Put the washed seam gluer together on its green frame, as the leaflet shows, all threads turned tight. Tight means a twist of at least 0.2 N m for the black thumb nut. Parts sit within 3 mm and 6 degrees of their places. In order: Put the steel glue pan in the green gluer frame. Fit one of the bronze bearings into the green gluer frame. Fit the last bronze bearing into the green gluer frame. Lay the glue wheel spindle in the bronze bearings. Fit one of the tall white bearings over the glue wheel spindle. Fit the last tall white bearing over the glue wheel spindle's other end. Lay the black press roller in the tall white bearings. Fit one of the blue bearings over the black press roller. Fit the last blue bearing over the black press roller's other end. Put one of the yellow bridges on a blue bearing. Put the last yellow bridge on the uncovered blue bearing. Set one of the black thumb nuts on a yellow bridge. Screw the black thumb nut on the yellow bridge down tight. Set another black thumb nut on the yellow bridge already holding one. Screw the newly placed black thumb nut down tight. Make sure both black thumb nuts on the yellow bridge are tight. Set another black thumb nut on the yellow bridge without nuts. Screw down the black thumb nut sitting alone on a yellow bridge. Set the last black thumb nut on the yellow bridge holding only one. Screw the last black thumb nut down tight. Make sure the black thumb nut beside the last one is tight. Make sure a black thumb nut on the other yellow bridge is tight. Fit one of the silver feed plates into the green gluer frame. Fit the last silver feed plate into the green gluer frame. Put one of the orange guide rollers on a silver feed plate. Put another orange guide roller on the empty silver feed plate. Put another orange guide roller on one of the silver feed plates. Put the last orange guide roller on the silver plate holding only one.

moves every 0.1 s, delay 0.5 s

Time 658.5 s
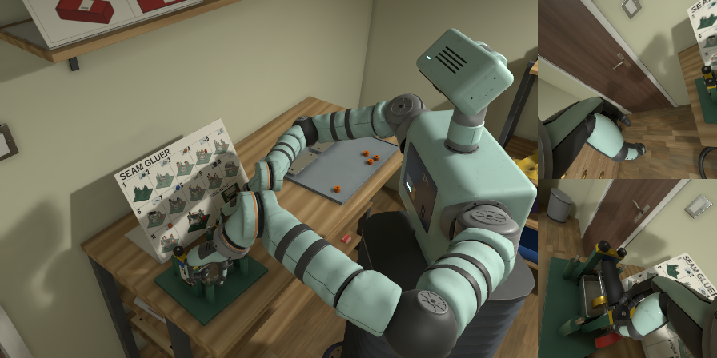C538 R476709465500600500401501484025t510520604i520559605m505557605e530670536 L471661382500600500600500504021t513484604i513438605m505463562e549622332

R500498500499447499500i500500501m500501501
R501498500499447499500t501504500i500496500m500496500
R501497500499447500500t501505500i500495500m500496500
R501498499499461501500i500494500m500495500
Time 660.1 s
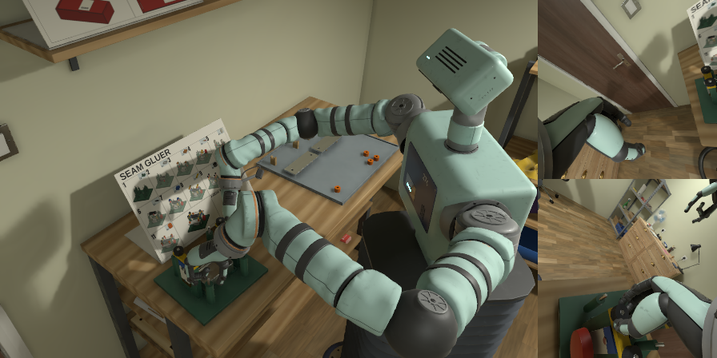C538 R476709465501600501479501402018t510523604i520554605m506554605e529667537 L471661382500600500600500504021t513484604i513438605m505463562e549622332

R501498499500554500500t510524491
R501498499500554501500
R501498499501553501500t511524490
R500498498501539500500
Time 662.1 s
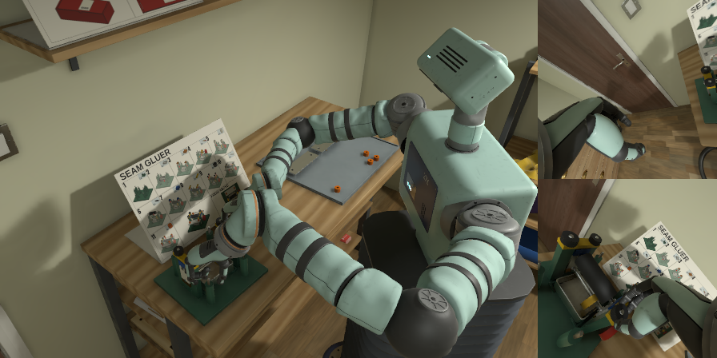C538 R476709465500600500413500549018t509523604i521555606m504553605e524667524 L471661382500600500600500504021t513484604i513438605m505463562e549622332

Rt503497500m501505500
Rm501501500
R501499501500491500500
R501498500500472500500
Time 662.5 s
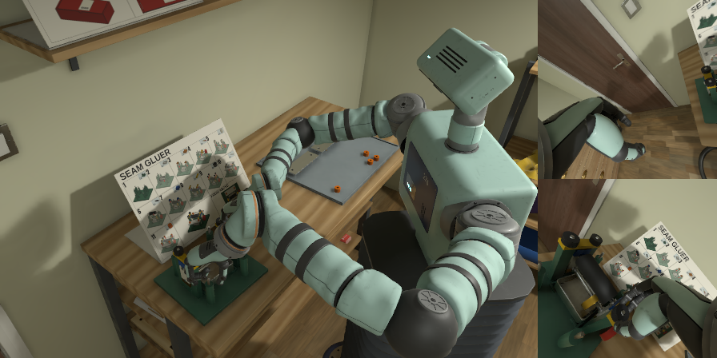C538 R476709465500600500413500550024t509521604i520558606m504556605e524666523 L471661382500600500600500504021t513484604i513438605m505463562e549622332

R501498500499459500500
R501498501499454501500
R501498502500453501500
R500498502500453500500
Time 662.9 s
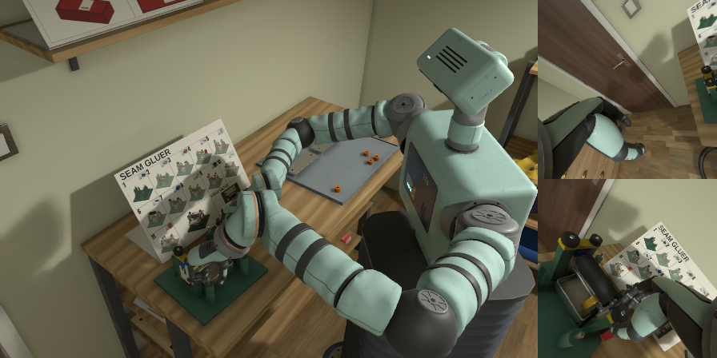C538 R476709465500600500410500545032t512516604i520561606m505562605e524667524 L471661382500600500600500504021t513484604i513438605m505463562e549622332

R500498500499453500500
R501499500499454500500
R501498500499454500500
R500497501499454500500
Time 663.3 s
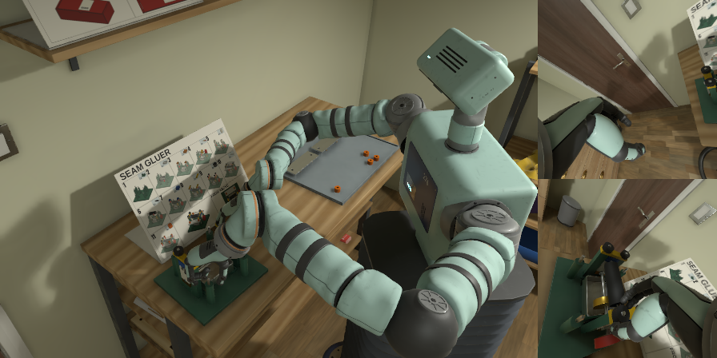C538 R476709465500600501402500480032t512517604i520561606m505561605e530667538 L471661382500600500600500504021t513484604i513438605m505463562e549622332

R500496500499462500500
R501493500499481500500
R501490500
R502488501
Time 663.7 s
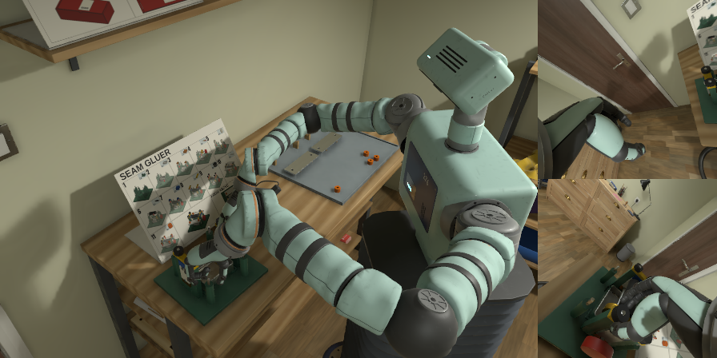C538 R476709465500600501432501426032t512517604i520561606m505561605e532665543 L471661382500600500600500504021t513484604i513438605m505463562e549622332

R502489501
hold
hold
hold
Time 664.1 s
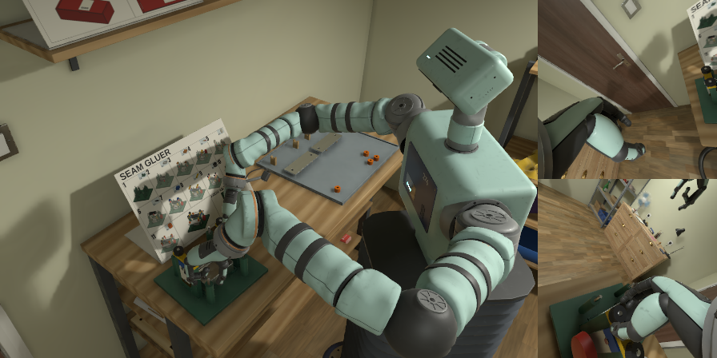C538 R475706465500600500470500405032t512517604i520561606m505561605e530664541 L471661382500600500600500504021t513484604i513438605m505463562e549622332

Re500507496
R501498500500499500500e503521492
Re505532486
Re506535483
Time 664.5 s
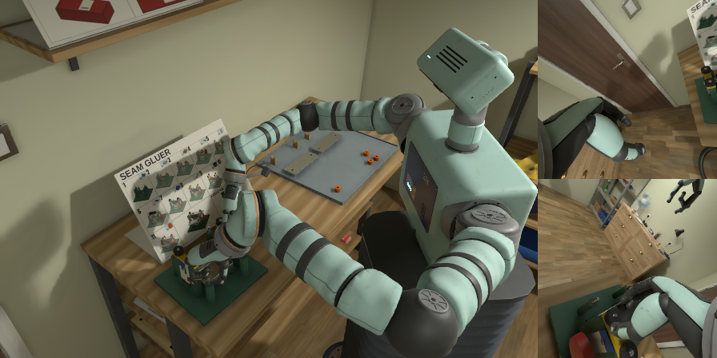C538 R476704465500600500470500405032t512517604i520561606m505561605e530663541 L471661382500600500600500504021t513484604i513438605m505463562e549622332

R501499500e507533480
Re507532476
Re507528474
hold
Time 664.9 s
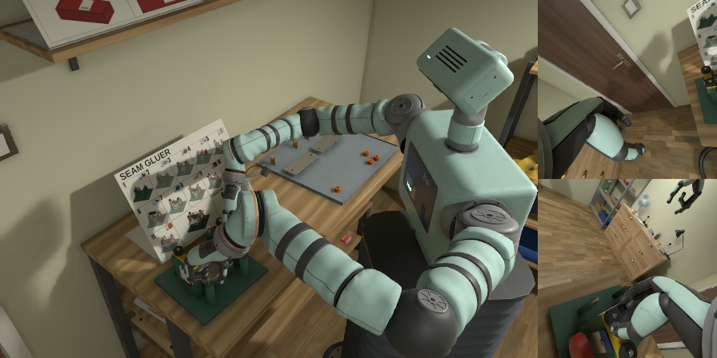C538 R476704465500600500471500404032t512517604i520561606m505561605e531667540 L471661382500600500600500504021t513484604i513438605m505463562e549622332

Re501505493
R501499501
hold
hold
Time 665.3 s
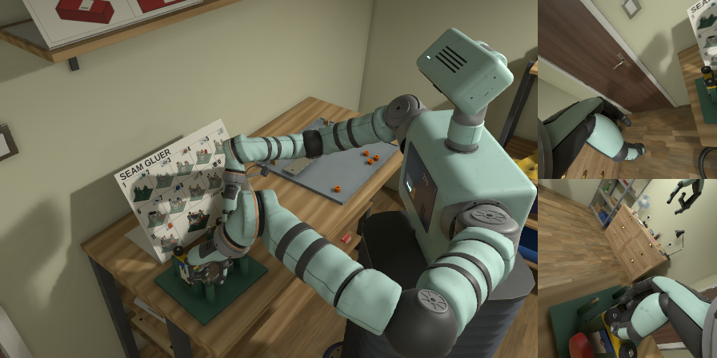C538 R476704465501600500471500404032t512517604i520561606m505561605e534682531 L471661382500600500600500504021t513484604i513438605m505463562e549622332

Ri500501500
Rt500496501i499507501m500494497
Rt500486502i497516501m499482485
Rt501478500i496522499m499476469
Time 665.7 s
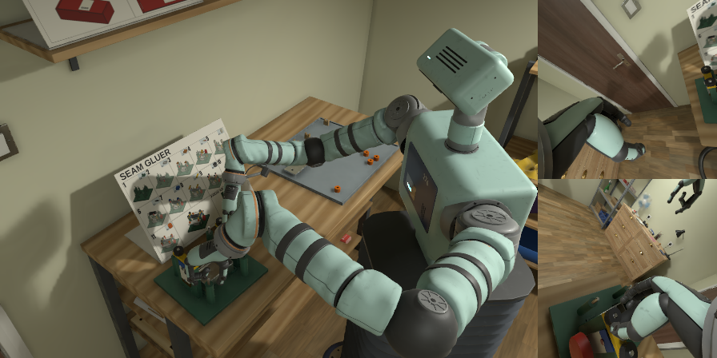C538 R475704465500600500470500404032t512517604i520561606m505561605e535686527 L471661382500600500600500504021t513484604i513438605m505463562e549622332

Rt501478498i495520497m500484468
Ri496512497m501494475
Rm501499489
Rm501499495
Rm500500497
R502499500500500501500t500504501i499491501
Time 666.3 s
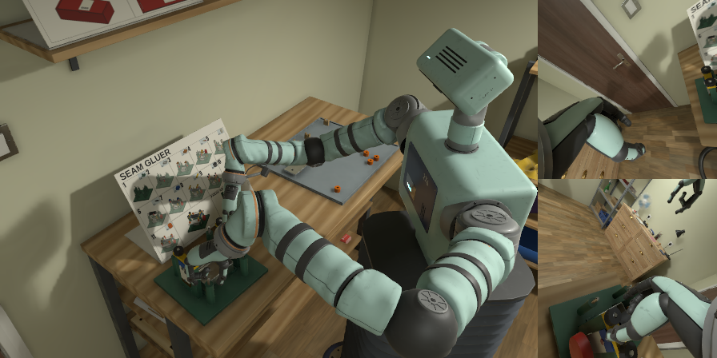C538 R476704465500600500470500404047t512500606i517581606m504539582e535686527 L471661382500600500600500504021t513484604i513438605m505463562e549622332

R502499500501500504500t500509501i499485501
R502498500502499507500t500513501i500485501
R503499501503498510500t500513500i500487500
R503500501504497513500t500511500i500489500
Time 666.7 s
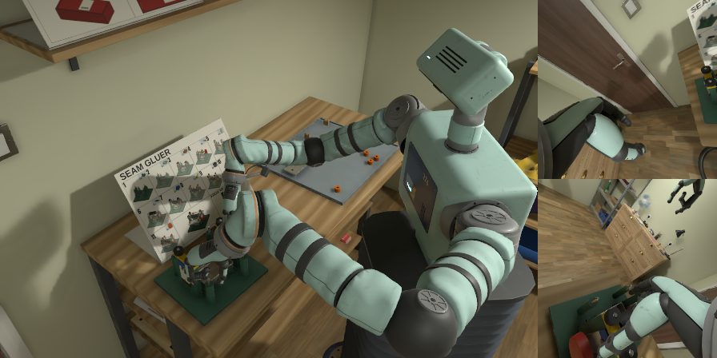C538 R475704465500600500470500404060t513490603i513589604m505536564e535686527 L471661382500600500600500504021t513484604i513438605m505463562e549622332

R504500500504496515500t500512500i500495500
R504500499504496517500t500505500i500496500
R504501500504496517500t500503500
R504501500504496517500t500503500
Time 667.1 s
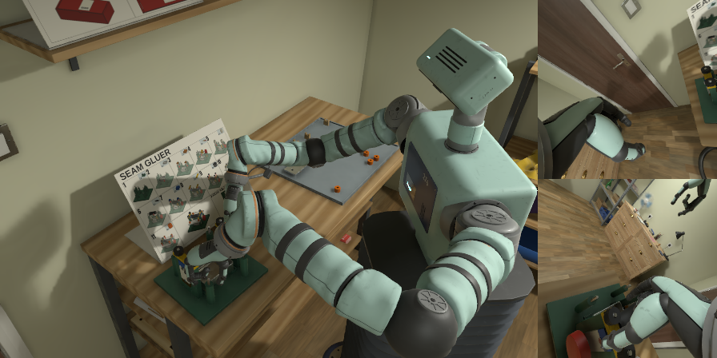C538 R476704465493600502471500404042t513501605i513573605m505537562e536687527 L471661382500600500600500504021t513484604i513438605m505463562e549622332

R503501500504496518500t500499500i500500501
R503502501504496518500t500505499i500494499m500500499e518516500
R504502501503497518500t500501500i500499500m500499500
R504501501503497518500t500502500
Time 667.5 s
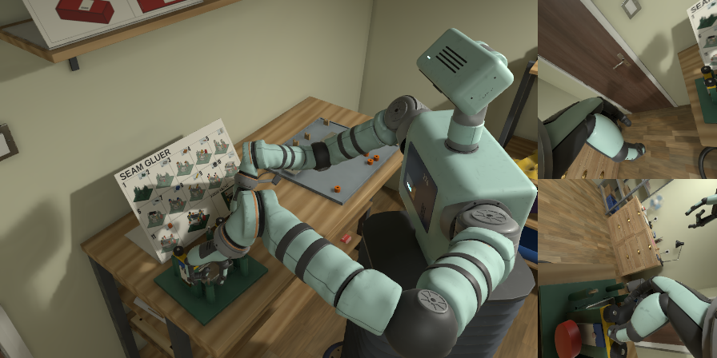C538 R476705465466594508478500403026t513512605i513565605m505537562e542693530 L471661382500600500600500504021t513484604i513438605m505463562e549622332

R503502501503496518500m500500501
R503502501502496518500
R503503501502496518500
R503503500502496518500
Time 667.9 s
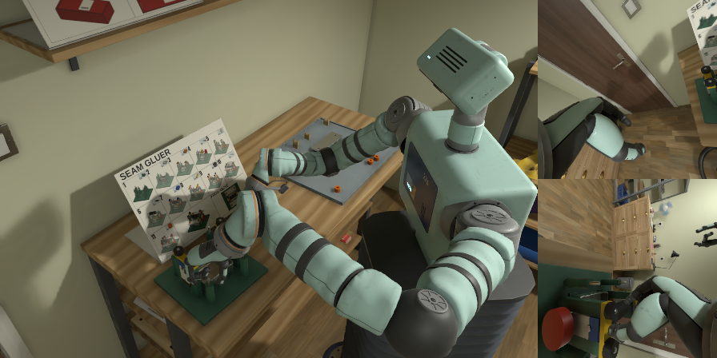C538 R476706465441580510483500401022t513515604i513561605m505537562e550700530 L471661382500600500600500504021t513484604i513438605m505463562e549622332

R502503501502497518500
R502503501501497517500
R503504501501497516500
R502504501501497514500
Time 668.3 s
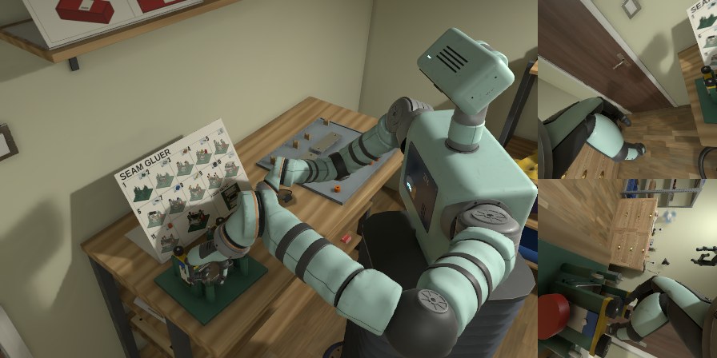C538 R477706465421561508490500401022t513515605i513563605m505536563e559705533 L471661382500600500600500504021t513484604i513438605m505463562e549622332

R501504501500498511500
R501504500500499508500
R502505500500500505500
R502503500500500504500
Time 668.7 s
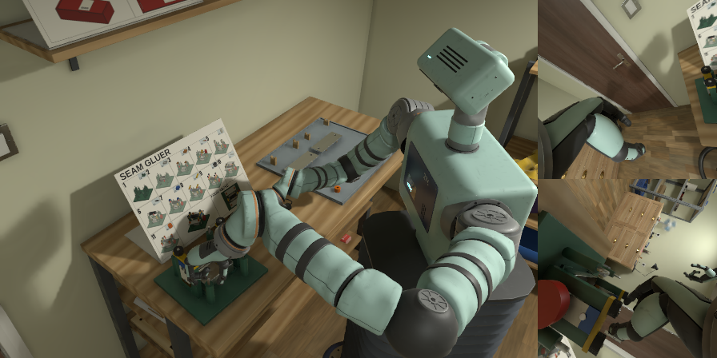C538 R477708465408538505494500400022t513515605i513563605m505536563e567709535 L471661382500600500600500504021t513484604i513438605m505463562e549622332

R501501501
hold
hold
hold
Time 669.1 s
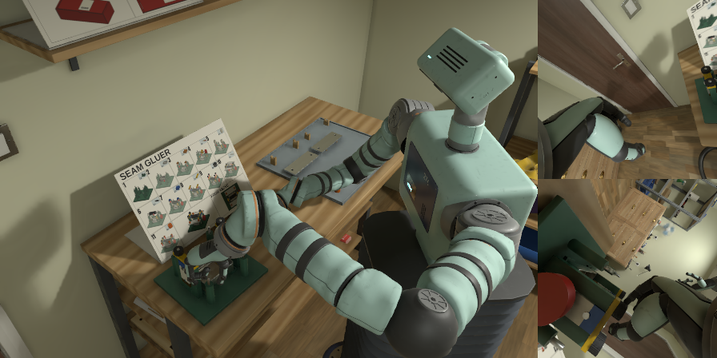C538 R477710465403526503496500400022t513515605i513563605m505536563e572710535 L471661382500600500600500504021t513484604i513438605m505463562e549622332

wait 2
Le497508500
Le493523499
Le492533500
L501499501e491535502
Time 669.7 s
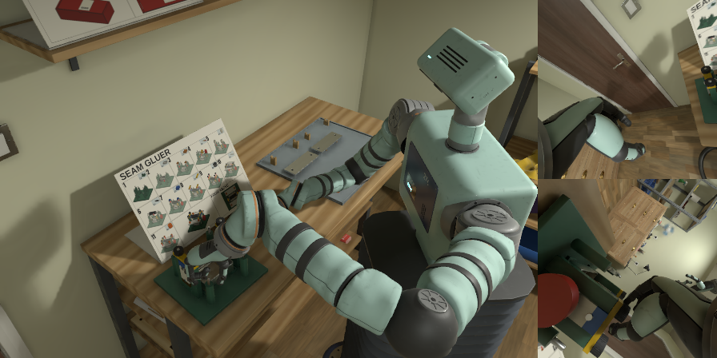C538 R477710465403524503497500400022t513515605i513563605m505536563e572711535 L471661382500600500600500504021t513484604i513438605m505463562e549622332

Re500502498 Le489537506
Le489539509
Le488541513
Le488539517
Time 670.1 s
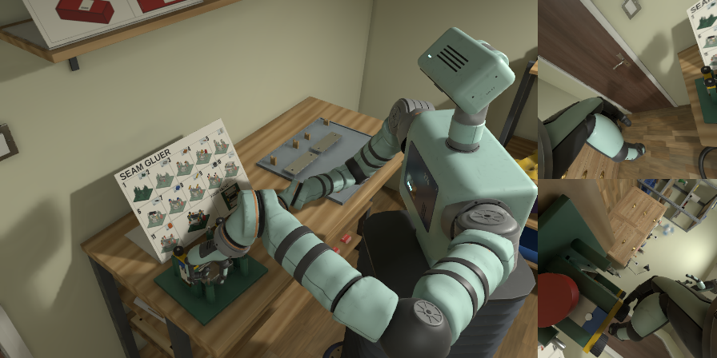C538 R477710465403524503497500400022t513515605i513563605m505536563e572710535 L471661382500600500600500504021t513484604i513438605m505463562e547630331

Le488540522
Le488538527
Le489533529
hold
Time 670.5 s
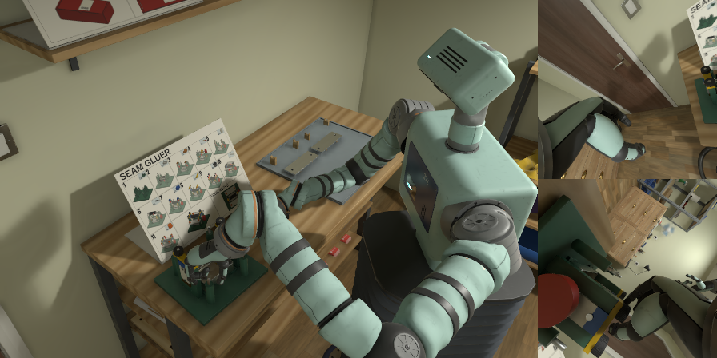C538 R477710465403524503497500400022t513515605i513563605m505536563e573711535 L471661382500600500600500504021t513484604i513438605m505463562e543647335

Le497506508
hold
hold
hold
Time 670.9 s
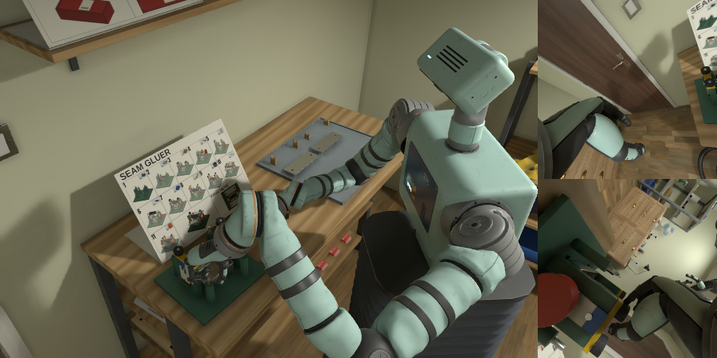C538 R477710465403524503497500400022t513515605i513563605m505536563e573711535 L471661382500600501600500504021t513484604i513438605m505463562e538663345

R501499500 L502498508500499500500
R501499499 L502498518500498500500
L503498529499496500500
L504499538500495500500
L505499546500494500500e485492524
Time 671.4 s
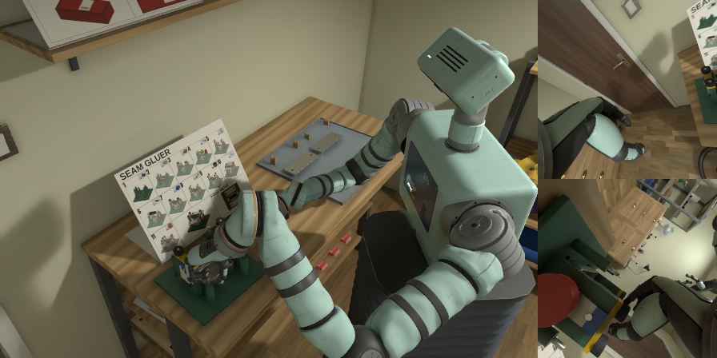C538 R477710465403524503497500400022t513515605i513563605m505536563e573711534 L471661382500600500600500504021t513484604i513438605m505463562e538665347

L505500552500493500500e483490530
L505502554500493501500e484483528
L505505553500493501500e486480528
L505510552501493500500
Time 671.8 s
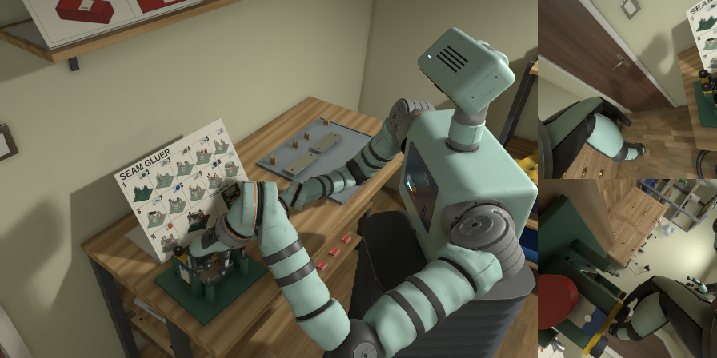C538 R477710465403524503497500400022t513515605i513563605m505536563e573711534 L471661391500600499600500509021t513484604i513438605m505463562e534662352

L505514551501493500500
L505518549501493500500
R501499500 L505521548501493500500e496504543
L505523548500493501500e499507545
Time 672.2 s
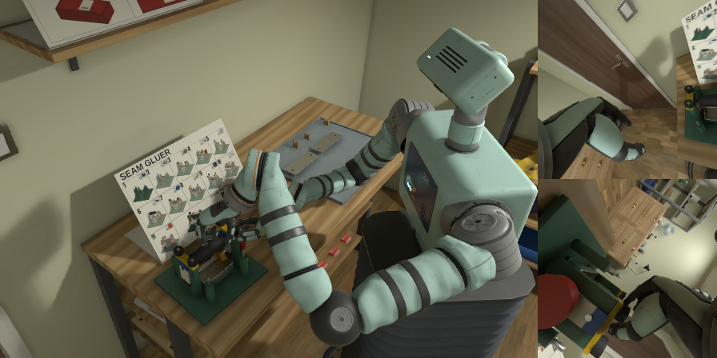C538 R477711465403524503497500400022t513515605i513563605m505536563e573711534 L472662411500600499598500518021t513484604i513438605m505463562e528657361

L505523547500493501500e501500543
L505524542501494500500e501490536
L505524535501495500500e503491531
L503524524501496501500e504501525
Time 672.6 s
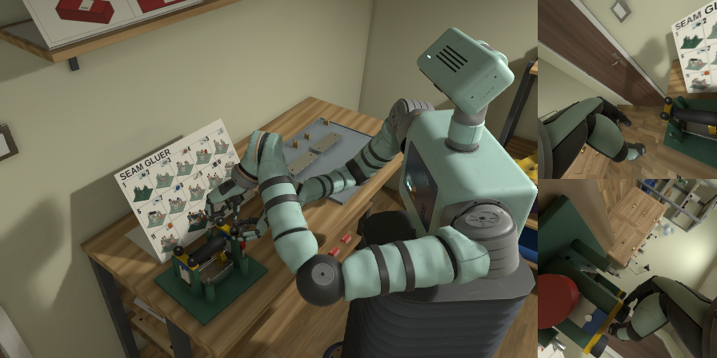C538 R477711465403524503497500400022t513515605i513563605m505536563e573711534 L474671437500600499595500531021t513484604i513438605m505463562e523653382

L502525516501497501500
L502526509
L502526505501499500500
L501526502
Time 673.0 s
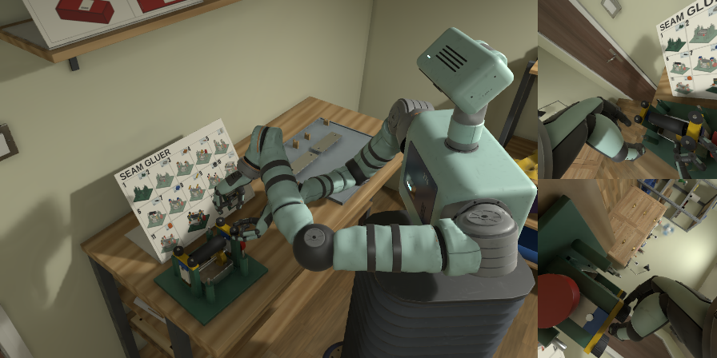C538 R477711465403524503497500400022t513515605i513563605m505536563e573711534 L475681455500600499592500539021t513484604i513438605m505463562e523651396

L501524500
L501519498
L502513498
L502506499
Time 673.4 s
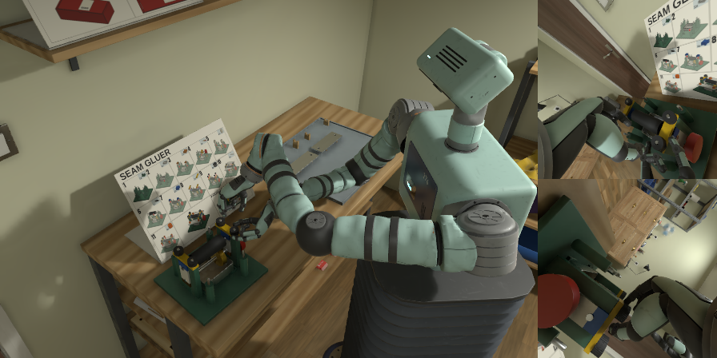C538 R477711465403524503497500400022t513515605i513563605m505536563e573711534 L476694464500600499590501544021t513484604i513438605m505463562e526655406

L501501499
hold
hold
hold
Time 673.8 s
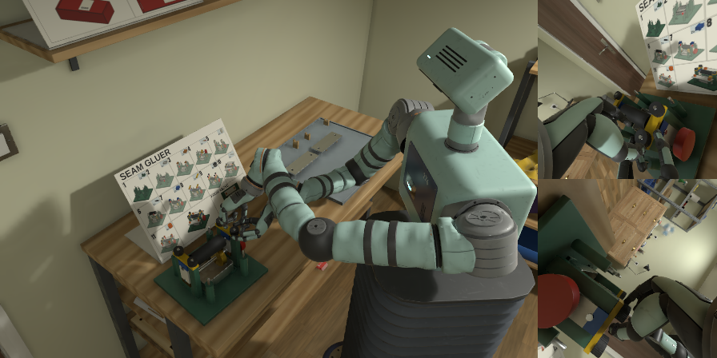C538 R477711465403524503497500400022t513515605i513563605m505536563e573711534 L476704465500600499590500545021t513484604i513438605m505463562e527660406

hold
L501498498
R502498498 L501498497
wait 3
L502499499
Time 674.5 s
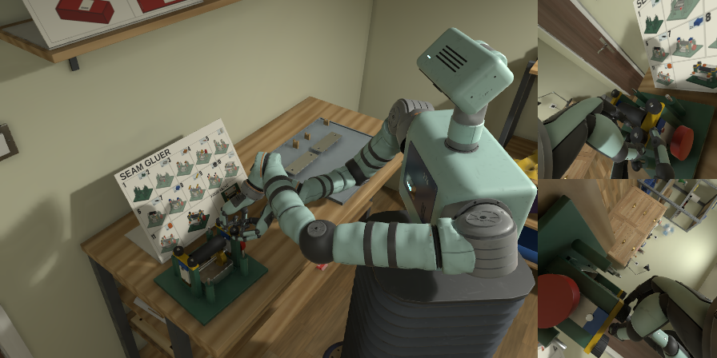C538 R477711465403524503497500400022t513515605i513563605m505537563e573711534 L476706465500600500590500544021t513484604i513438605m505463562e527661406

L502501499
Rm500500499 L501503499
L501504499
L501504499
L501504500
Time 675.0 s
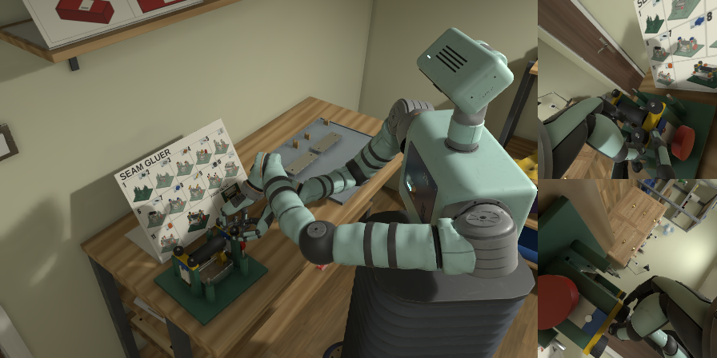C538 R477711465403524503497500400022t513515605i513563605m505537563e573711534 L476706464500600500590500544021t513484604i513438605m505463562e527661406

L502502500
L502500499
hold
hold
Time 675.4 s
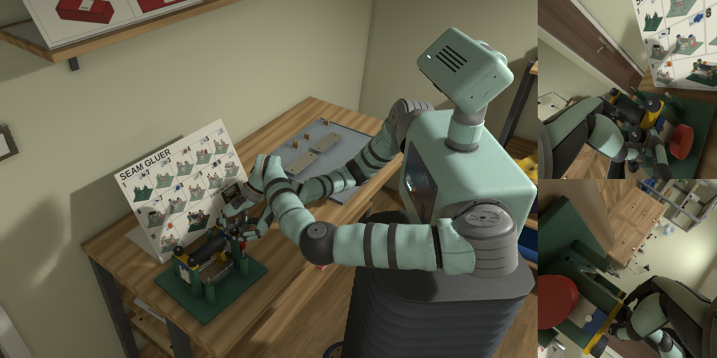C538 R477711465403524503497500400022t513515605i513563605m505537562e573711534 L476708464500600499590500544021t513484604i513438605m505463562e528662406

Rt500501500i500499500
Rt500503500i500497500 Lt500497500i500503500
Rt500505500i500495500 Lt500495500i500505500
Rt500505500i500495500 L501498499500501500500i500505500
R501498498500505500500t500505500i500495500 L501498499500506500500t500496500i500505500
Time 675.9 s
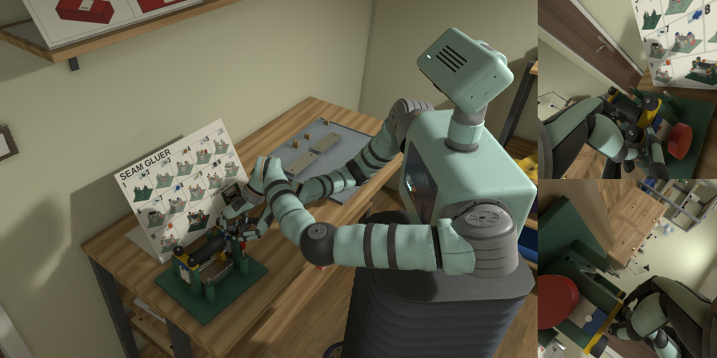C538 R477711465403524503497500400022t513515605i513563605m505537562e573711534 L476709464500600500590500544021t513484604i513438605m505463562e528662406

R501498497500510500500t500504500i500495500 L502498499500511500500t499496500i499505500
R501499496500512500500t500504500 L502499498500512500500t499496500
R501499497500513500500t499500500i500498500 L501499498501512500500t500494499i501508498
R501499498501513500500t501515496i502485496m500500499e513510464 L501499499501513500500t502480493i504522491m500500498
R501499498501513500500t503529488i505472487m500500497e508506469 L501499499500513500500t503467484i506533482m500500497
R501499498500513500500t505538481i507464479e506504472 L501498499500512500500t503464481i507536479
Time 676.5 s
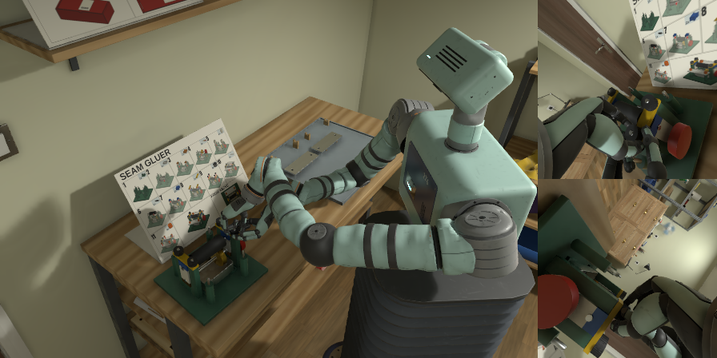C538 R477710465403524508492500400014t513521605i513558606m505537562e576715528 L476709465500600499592500539013t513479605i513443606m505463562e527663404

R501498498500513500500m500500497e504502474 L502498500500512500500t503464481m500500497
R501498498500513500500t506537480i508464479m500500497e502501476 L501498500500513500500
R501498498500512500500t505537480e501500479 L501498500500512500500t502464482m500500497
R501498499500508500500m500500497 L502498499500507500500
